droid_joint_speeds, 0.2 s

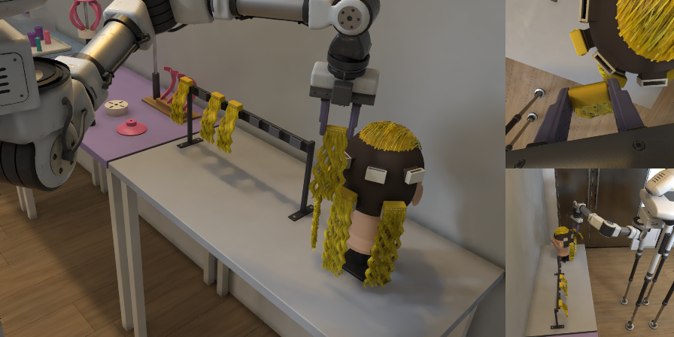R joints -37 111 83 98 76 95 -100, 746 -110 352, 11 9 -99, 61 -79 0, 39. Torso joints 688. Base. Camera 92 -644 739, 56 66 -50, 78 -62 6

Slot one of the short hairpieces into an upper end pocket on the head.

[0.65, 0.12, 0.24, -0.47, -0.06, 0.06, -0.82, 1.00, 0.000, 0.000, 0.000, 0.00]
